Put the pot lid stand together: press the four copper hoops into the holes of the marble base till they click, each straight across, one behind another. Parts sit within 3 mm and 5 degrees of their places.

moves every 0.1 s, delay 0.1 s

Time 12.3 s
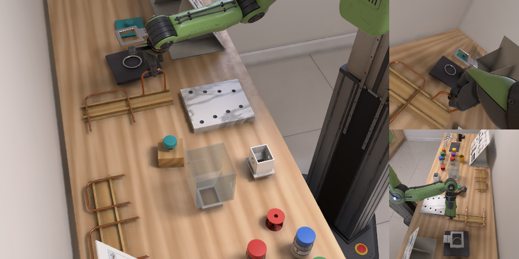C549 R466740516505599490468511594000t515542624i523552626m506551625r490541561e535694535

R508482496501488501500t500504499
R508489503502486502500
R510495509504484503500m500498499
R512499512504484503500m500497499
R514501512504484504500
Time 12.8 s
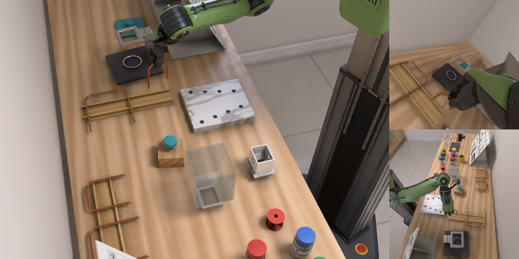C549 R470733517503600496445505583000t515542624i524552625m506550625r490541561e540694543

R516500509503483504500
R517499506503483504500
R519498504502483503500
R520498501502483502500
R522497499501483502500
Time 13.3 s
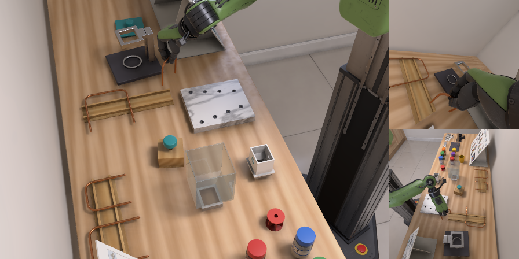C549 R479733521497600501422497562000t515542625i524552625m506550626r490541561e550689559

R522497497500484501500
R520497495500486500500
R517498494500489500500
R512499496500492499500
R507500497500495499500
